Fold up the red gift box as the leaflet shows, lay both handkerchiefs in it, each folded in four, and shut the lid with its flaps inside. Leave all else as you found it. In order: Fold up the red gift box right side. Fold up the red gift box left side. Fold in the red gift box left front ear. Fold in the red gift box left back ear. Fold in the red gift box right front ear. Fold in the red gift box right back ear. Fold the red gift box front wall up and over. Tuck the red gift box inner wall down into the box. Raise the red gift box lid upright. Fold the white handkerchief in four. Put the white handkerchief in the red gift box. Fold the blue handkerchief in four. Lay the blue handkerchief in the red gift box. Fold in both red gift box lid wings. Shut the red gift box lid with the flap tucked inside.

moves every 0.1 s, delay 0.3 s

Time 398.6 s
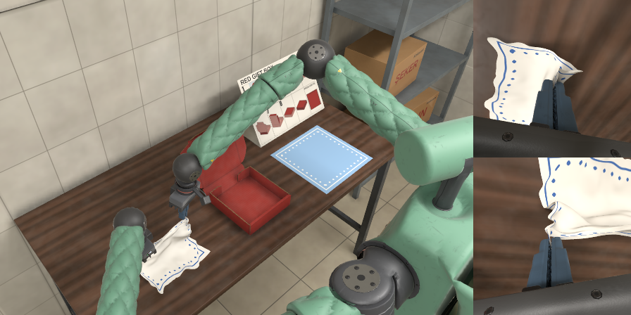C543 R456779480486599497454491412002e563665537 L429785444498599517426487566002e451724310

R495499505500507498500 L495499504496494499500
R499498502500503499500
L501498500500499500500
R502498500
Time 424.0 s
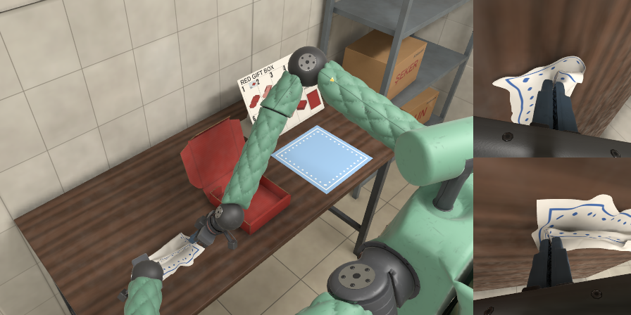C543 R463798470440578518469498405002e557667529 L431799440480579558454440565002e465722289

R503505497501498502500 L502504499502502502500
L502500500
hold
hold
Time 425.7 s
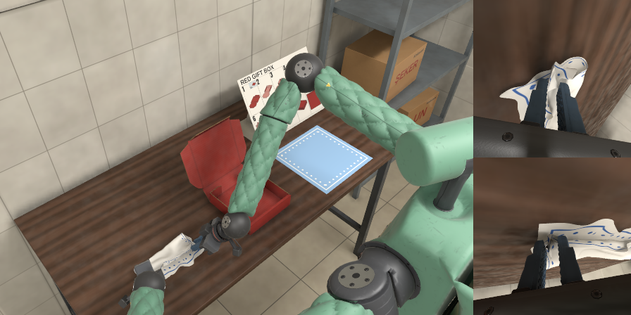C543 R465803468435574517474500404016e555673530 L432802439480574564460434564013e466722286

R511483497499501500500 L504490492
R515476496498503499500 L505485491500500500500
R512479497494506498500 L505483492
R506488498490509498500 L504485493
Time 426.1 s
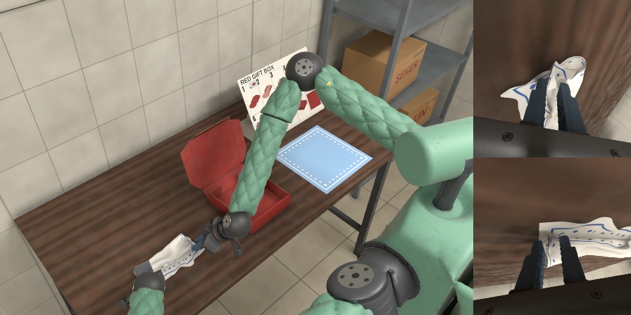C543 R467801467435574517473500404020e555672530 L432801438480574564460434564015e467721285

R501495501488511497500e503507508 L502490497498499498500
R499496501488512497503 L501494500497499496500
R498495500488512497500 L501495501496499495503
R498495500488512497500 L502495500496499495500
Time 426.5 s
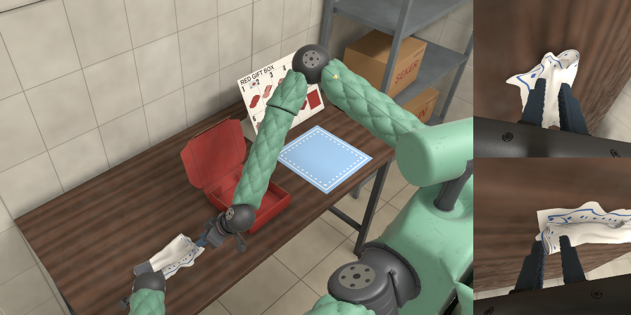C543 R470794466439578516464491407020e560667533 L434796434480575563460435564017e470718281

R498495501487512497500 L502495501496499495500
R498496501487513497500 L502495501496499495500
R497497501487513496500 L501495502496499494500
R496497501487513497500 L501495503496499494500
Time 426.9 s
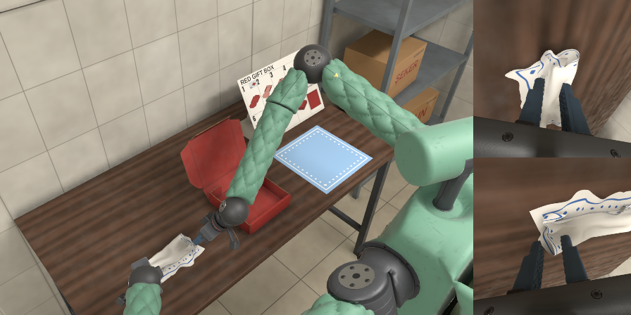C543 R469793467445583512448478417023e562669537 L433794435484579559454441567020e469719283

R495497501486513497500e502515509 L500496503496499494500
R496498501486513497503 L500497503496499495503
R495497501486513496500 L500497503496499495500
R495498501486513496500 L501496504496499495504
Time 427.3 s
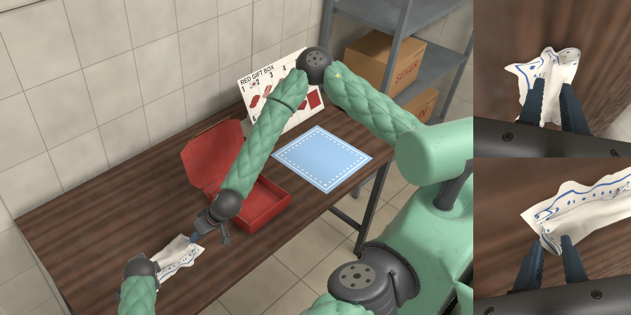C543 R467792467451587506432467434023e564674543 L433793435490583554449449569020e467720285

R495498501486514497500 L501496505496499494500
R495498501486514497500 L501497505495499494500
R496499501489515496500 L500498504495499494500
R496499501491516495500 L500498504496499495500
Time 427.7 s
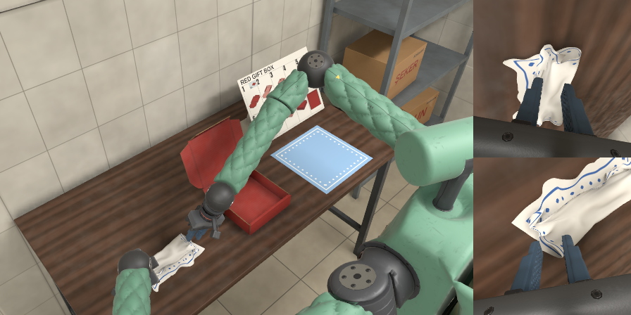C543 R464792468457590497420460456026e566680547 L433792437496587549444457571024e465721288

R497499501492517494500 L500498504496499495500
R497499502493517494500e493509496 L501498504495499495503
R496498502493517494500 L501498504494498496500
R496498501493517494500 L500499505494497497500e489503517
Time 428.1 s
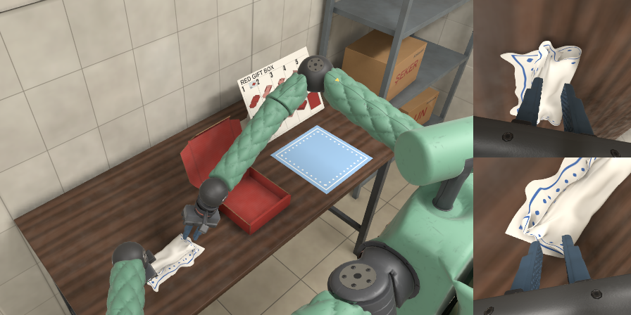C543 R462792468461592492410460482026e567686550 L432792439503590544440467572024e462723293

R496499502494517494500 L500499505494498498500
R496499502494517494503 L500498505494498498500
R496499501494516494500 L501499505494498498500
R497499501493516494500 L500499505494498498500
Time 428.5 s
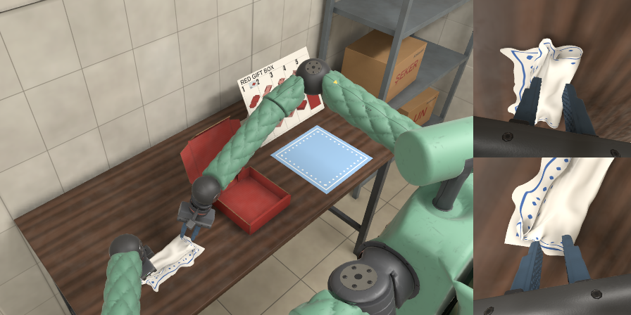C543 R460792469468594491405468508026e566688550 L432792441507593537436476573027e458724298

R496499501494516495500 L501498507494498497500
R496499502494516495500 L500498507494498497500
R496499501494516494500 L500498506494498498500
R497499501494515494500 L501499506494498498500
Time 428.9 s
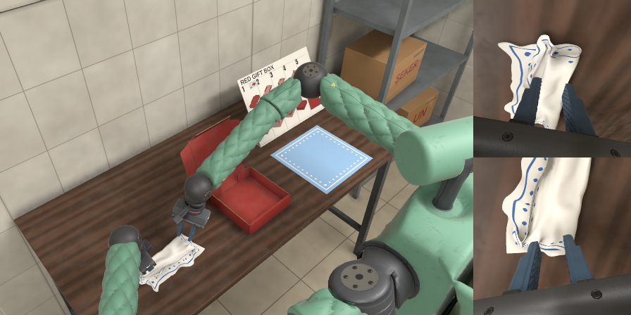C543 R458792469474596489408479533029e564691549 L432792443509595529433485573027e455725304

R497499501494514495500 L501498506495498498500
R496499501494515495500 L501498507495498498503
R496499501495514495500e493508494 L500498506495498498500
R497498500496512496500e492507493 L501499506495498498500
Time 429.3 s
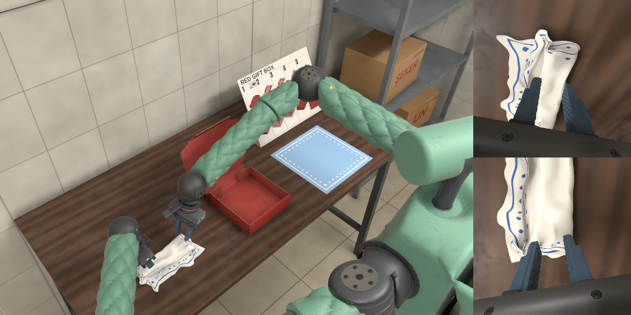C543 R456793470479597486416490554029e563694548 L431793445512597521431493572027e452726310

R498498500497508498500
L501498501
hold
hold
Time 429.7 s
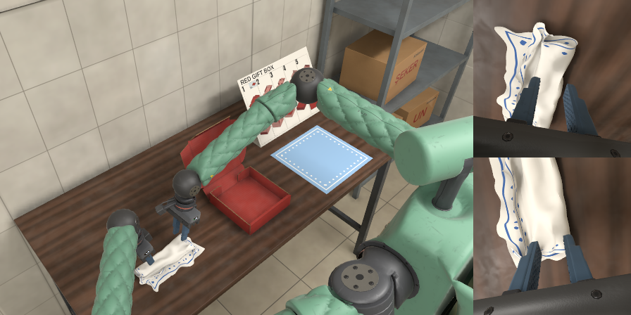C543 R454793470483597483428499569029e562695547 L431793448515598515429500570030e449727316

hold
hold
R502502496 L504503498500500500496
R503506493 L506507497
R504510492 L506510496
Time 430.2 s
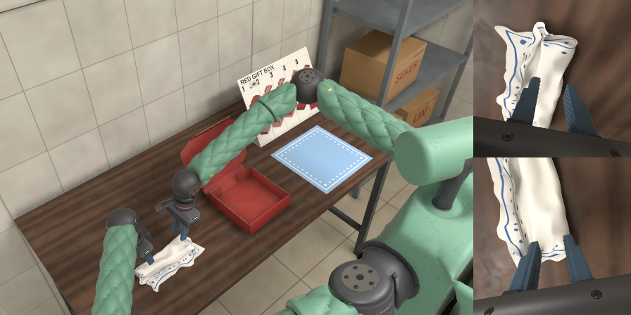C543 R453793470483597482428500570029e562695547 L431792448515598515429500570030e449727316

R504510495500500500504 L504509496500500500503
R504510498 L503509497
R503509499500501500508 L503508499500500501506
R502508500 L502507500
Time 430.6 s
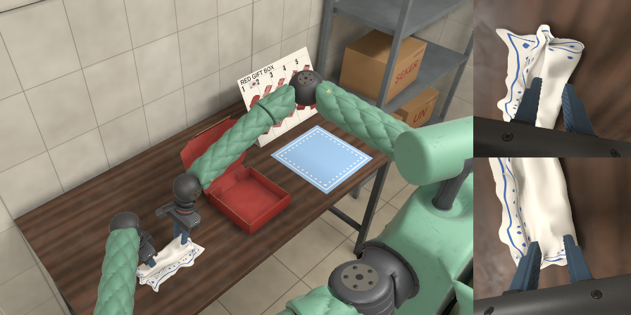C543 R454796468483597483428500570029e561697546 L432796447515598515429500570026e449728316

R502507500500501500503 L502507499500501500503
R501506500 L501506499
R501505499 L502506499
R501504499 L501504500
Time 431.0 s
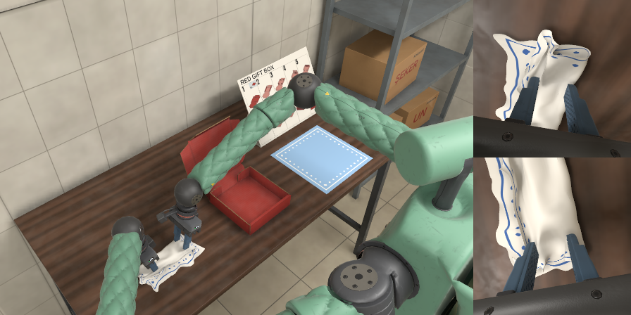C543 R455800468483597483429500570040e560699546 L433800446514598515429500570035e449729315

R502503500 L501503500
R502503500 L501502500
R502502500500500500503 L502501500
R501501500 L502501500
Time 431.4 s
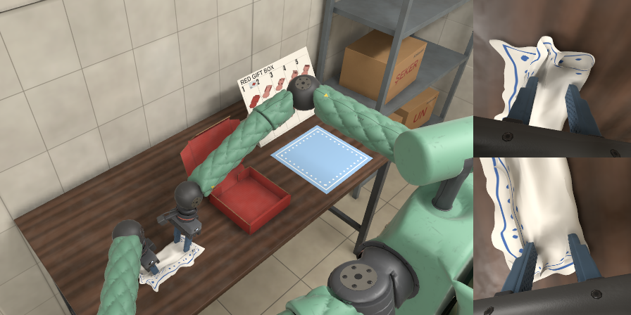C543 R455803467483597483429500571040e559701546 L433803446515598515429500571035e449730315

R501500500
L501500500
R502500499500500500497 Le497498507
hold
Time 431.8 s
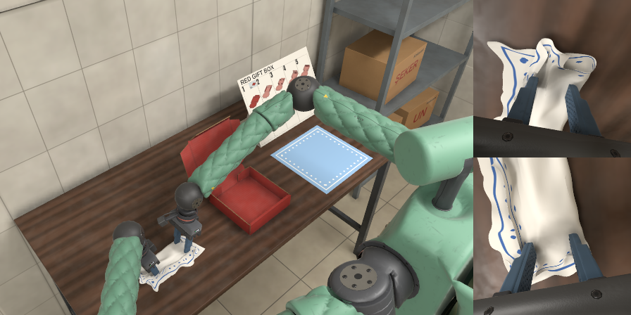C543 R455804468483597483429500571043e559702546 L433804446515598515429500571035e449731315

hold
R501500500
hold
hold
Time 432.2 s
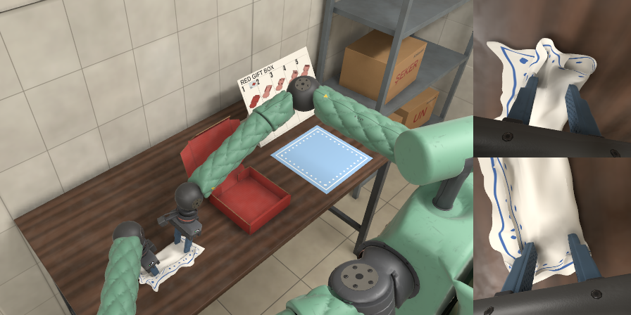C543 R455804467483597483429500571040e559701546 L433804446515598515429500571035e449729316

hold
R501500500500500500503
R501500500500500500504 L501500500500500500504
hold
R502500499500500501503 L502500500500500500506
hold
L502500499
hold
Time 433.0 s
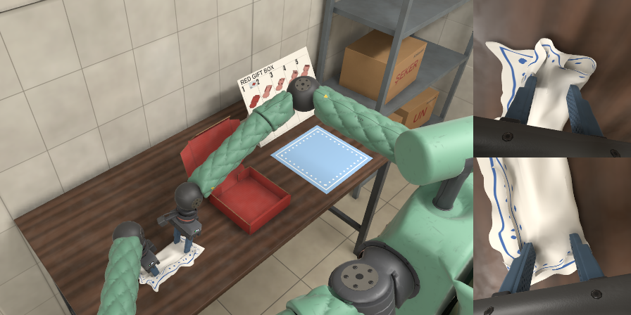C543 R455804468483597483429500571043e559702546 L433804446515598515429500571039e449729316

R502500500500501500504 L502500499500501500504
hold
R502500499500500500503
hold
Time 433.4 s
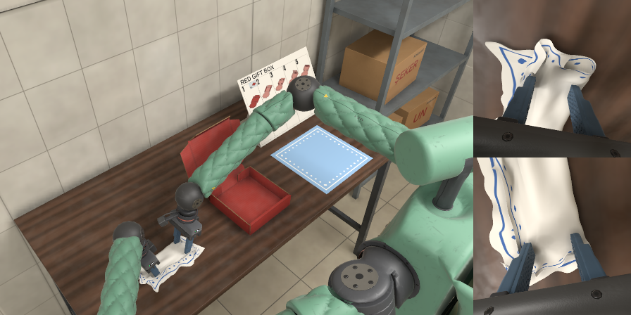C543 R455804467482597483429500571046e559701546 L433804446515598515429500571041e449729315

L501500499500500500504
R502500500
R502500500501500500504
hold
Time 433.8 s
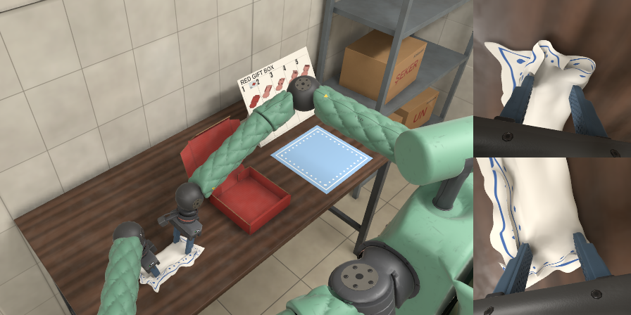C543 R455804467482597483430500571052e559701546 L433804446515598515430500571045e449729315

R502500499500500500500 L502500499500500501504
hold
R502500500500500500504 L502500499499501500503
R502500500
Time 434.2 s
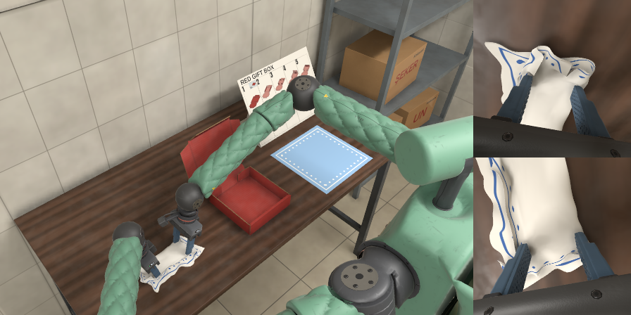C543 R455804467483597483430500571056e559701546 L433804446515598515430500571049e449729315

L501500500500500500500
hold
hold
hold
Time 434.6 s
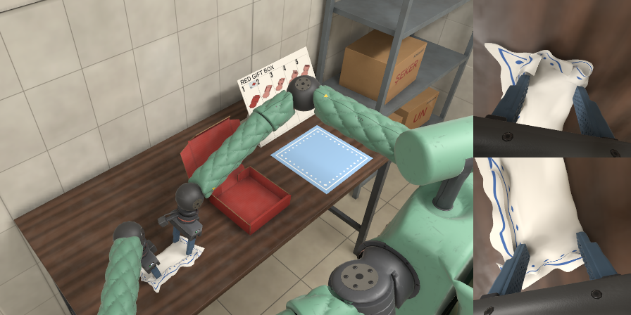C543 R455804467483597483430500571059e559701546 L433804446515598514430500572055e449729315

R502500500
L501500499
R502501501500500500503
R503501501500500500503 L500500499
L500500499500500500503
L500500499500500500503
R502501501
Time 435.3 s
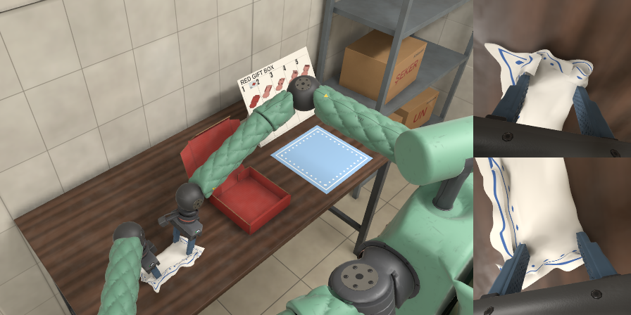C543 R455804467483597483430500571061e559701546 L433804446515598514430500571055e449729315

R503501502 L500500498
hold
L499500499
R503501502500500500503 L499500499
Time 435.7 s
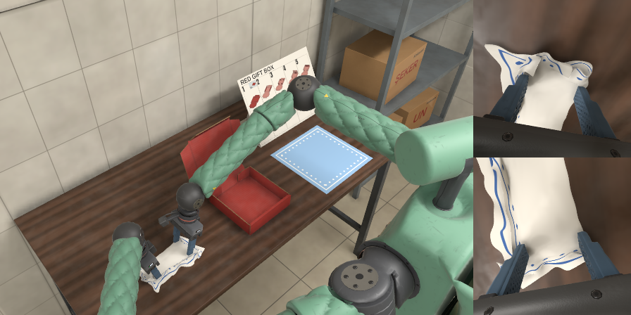C543 R456804467482597483430500571062e560701546 L433804445515598515430500571058e450729315

R503501502500500500503
hold
L500500499
R502501502 L500500498500500501503
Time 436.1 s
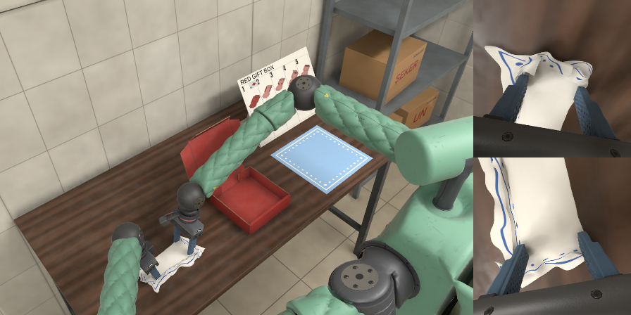C543 R456804468482597482430500571062e560701547 L433804445515598515430500571058e450729315

R503501502 L499500498
hold
R503501502 L500500499
hold
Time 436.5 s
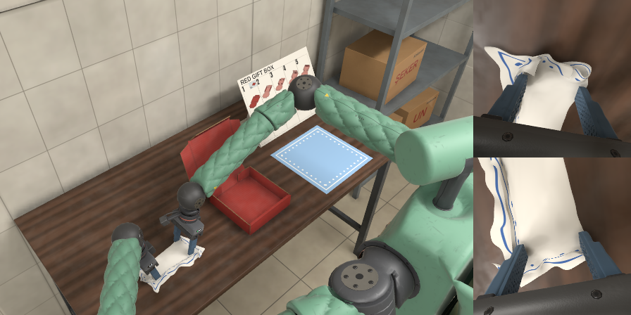C543 R456804468482597482430500571065e560701547 L432804445515598515430500571061e450729314

R503501502 L500500499
R503501502501501499503 L500500498
R503501503 L499500498
L499500499500501500503
R503500502500500500500 L500500499499501500503
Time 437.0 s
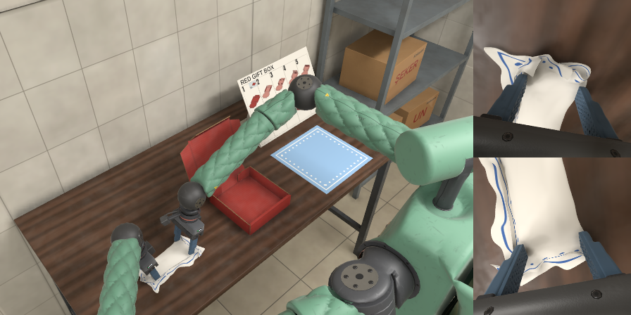C543 R457804468482597482430500571065e561701547 L432804445515598515430500571061e450729314

L500500499
R503501502 L500500499500500501500
hold
R503501502 L500500498
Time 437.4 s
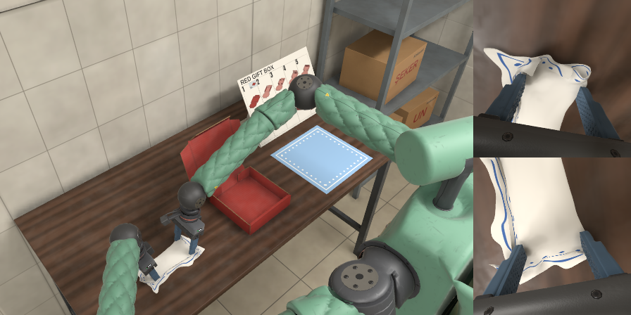C543 R457804468483597483430500572068e561701547 L432804444515598514430500572063e450729314

hold
hold
hold
hold
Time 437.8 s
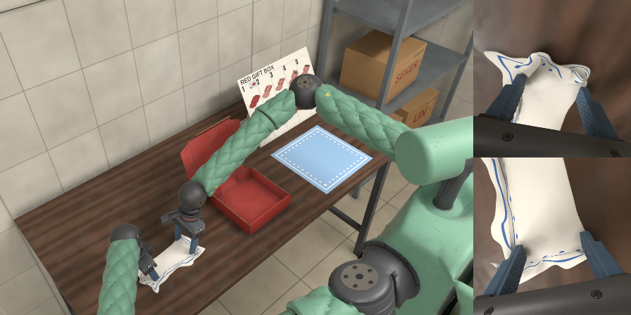C543 R457804469482597483430500572068e561701548 L431804444515598515430500572064e450729314

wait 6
R502502501 L501501499
R502503501 L501502499
R502504501 L500503499
hold
hold
R501504500 L499503498
R500504499
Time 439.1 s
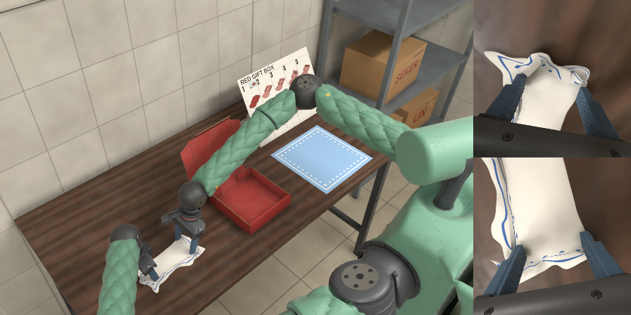C543 R457804469482597483430500572068e561701548 L431804444515598515430500572064e450729314

R500504499 L499503497
R499504499 L499503497
R499504498 L498503497
R499504498
L498503498
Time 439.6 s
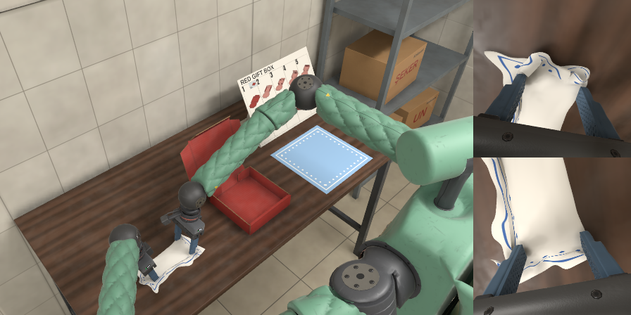C543 R457804469482597483430500572068e560701547 L431804444515598515430500572064e450729314

R499504498 L499503498
L499503497
R499504498 L499503497
R499504498 L499503497
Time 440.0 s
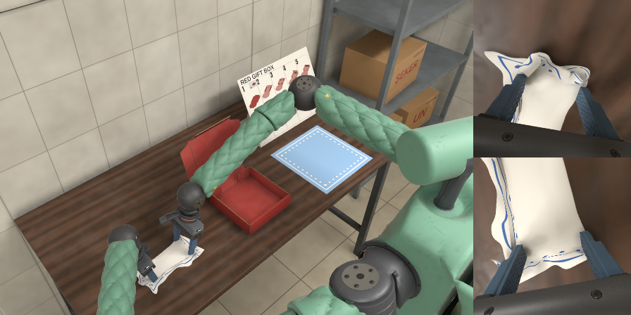C543 R456804468483597483430500572068e560701546 L430804443515598515430500572064e450729313

L499503498
hold
hold
hold
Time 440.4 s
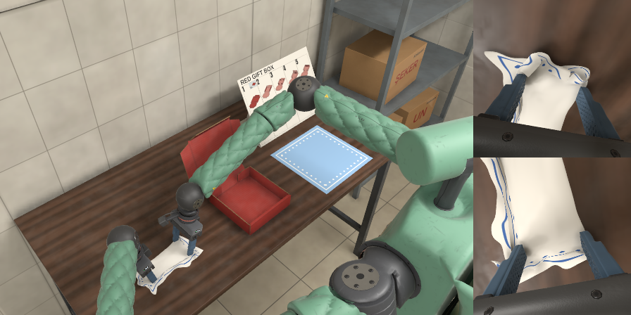C543 R455804467483597483431500572068e559702546 L430804442515598515430500572064e450729313

hold
R501502499 L501502499
R501500499 L501501500
R501497499
R502495500500499500500 L501500500
R502492502500494501500
R501490505499490501500
R501490506498487501500
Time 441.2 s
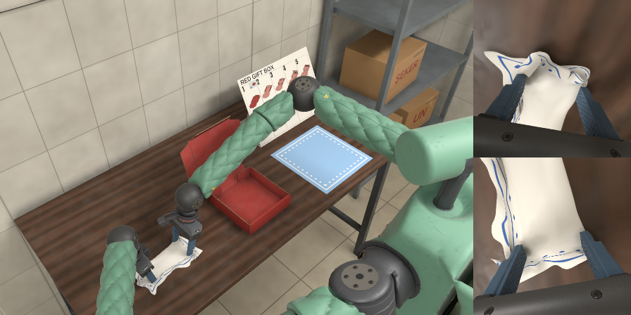C543 R455804467483597483430500572068e559702546 L429804442515598515430500572064e450729313

R501491507498485501497
R500491506498485502500
R500492506498485501500e501512502
R500494506499484501500e500514501
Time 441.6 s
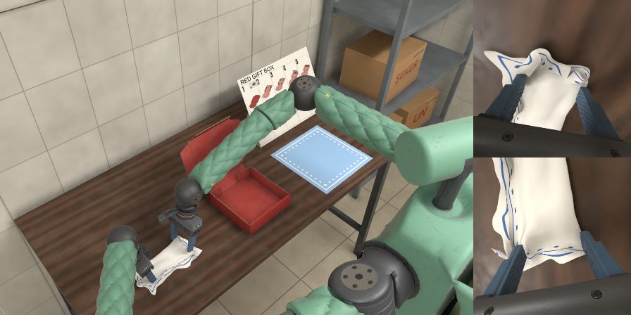C543 R455801469484597480422500563068e561703548 L429804442515598515430500572064e450729313

R499496505498483501500e499517500
R499498505498483501500e499521500
R499499505498484500496
R500498505498484500500
